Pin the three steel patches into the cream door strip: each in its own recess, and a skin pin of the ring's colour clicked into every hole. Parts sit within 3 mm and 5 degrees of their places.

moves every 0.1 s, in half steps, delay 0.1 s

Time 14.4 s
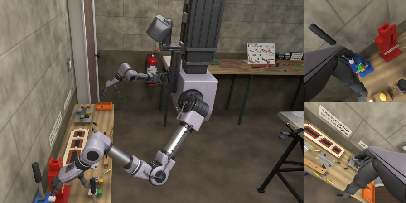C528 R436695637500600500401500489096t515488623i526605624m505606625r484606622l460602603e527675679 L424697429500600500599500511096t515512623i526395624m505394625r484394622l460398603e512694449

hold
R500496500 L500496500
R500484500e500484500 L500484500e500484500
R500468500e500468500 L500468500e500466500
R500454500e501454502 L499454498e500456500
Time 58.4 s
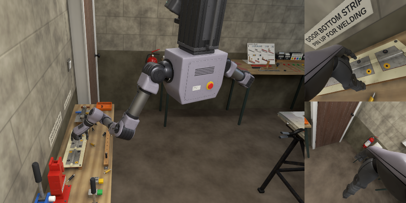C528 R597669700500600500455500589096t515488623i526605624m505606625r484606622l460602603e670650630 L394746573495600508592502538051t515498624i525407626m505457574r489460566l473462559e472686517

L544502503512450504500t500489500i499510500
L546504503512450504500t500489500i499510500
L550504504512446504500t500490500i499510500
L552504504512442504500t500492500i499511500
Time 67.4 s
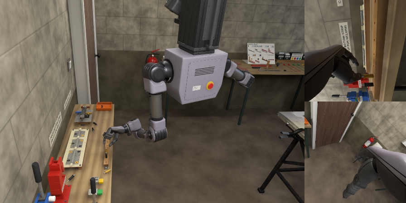C528 R597669700500600500455500589096t515488623i526605624m505606625r484606622l460602603e670650630 L440741562465549420593530477012t515473625i522435626m505456572r489460564l473462558e516695528

L495502592555486489500r500500501
L495502594555486489500i500501500
L493502590555488489500
L495504582550488490500
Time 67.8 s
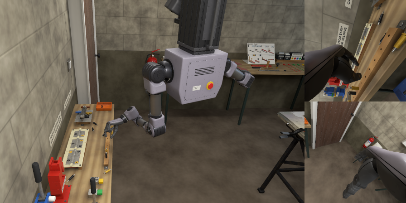C528 R597669700500600500455500589096t515488623i526605624m505606625r484606622l460602603e670650630 L439743584478581445597526499011t515472625i522435626m505456574r489460566l473462559e515696540

L495504580550488490500
L494504586554488491500
L494506588557488489500
L495508590557486489500
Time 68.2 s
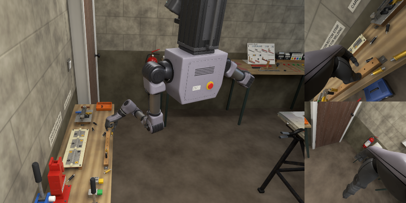C528 R597669700500600500455500589096t515488623i526605624m505606625r484606622l460602603e670650630 L438745604488597479597516517011t515472625i522436626m505456574r489460566l473462559e513695548

L495508590557486489500
L496510586555488489500
L496518562540490490500
L498524536525494494500
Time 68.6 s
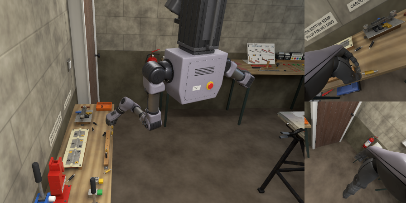C528 R597669700500600500455500589096t515488623i526605624m505606625r484606622l460602603e670650630 L437747624497598518596498529011t515472625i522436626m505456574r489460566l473462559e510694554

L499516516
hold
L498500500
hold
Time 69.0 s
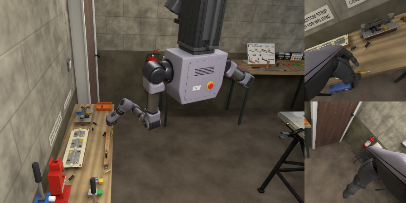C528 R597669700500600500455500589096t515488623i526605624m505606625r484606622l460602603e670650630 L437750628498597526595494531011t515472625i522436626m505456574r489460566l473462559e508694556

hold
hold
L500518500
L500536500502498500500
L500536500
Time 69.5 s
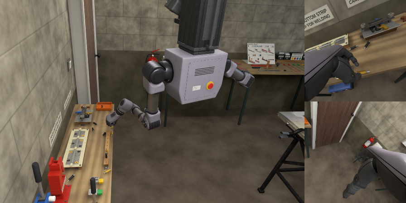C528 R597669700500600500455500589096t515488623i526605624m505606625r484606622l460602603e670650630 L437751628498597525595494530011t515472625i522436626m505456574r489460566l473462559e508694556

L500526500
L500514500
hold
hold
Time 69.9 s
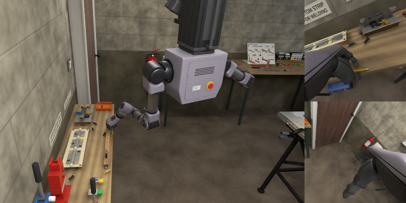C528 R597669700500600500455500589096t515488623i526605624m505606625r484606622l460602603e670650630 L437757628498596526595494531011t515472625i522436626m505456574r489460566l473462559e507694556

Lt500498500i500502500
Lt500494500i500505500
hold
Lt500495500i500506500
Lt500495500i500506500
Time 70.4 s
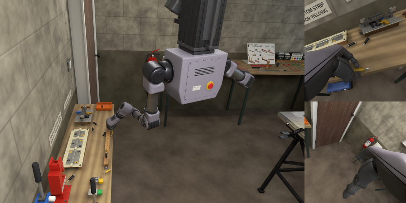C528 R597669700500600500455500589096t515488623i526605624m505606625r484606622l460602603e670650630 L437757628498596526595494531004t515467625i522440626m505456574r489460566l473462559e507694556

Lt500495500i500506500
Lt500498499i500503499
Lt500494498i499507497m500500499r500500499l500500499
Lt501491497i499510496m500500497r500500497l500500497
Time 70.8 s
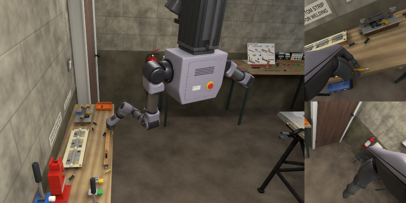C528 R597669700500600500455500589096t515488623i526605624m505606625r484606622l460602603e670650630 L437757628497596526595494531001t515465625i521442626m505456574r489460566l473462559e507694556

Lt501491497
Lt501490497m500500497r500500497l500500498
Lt502491497m500500497r500500497l500500498
Li499510496m500500497l500500498
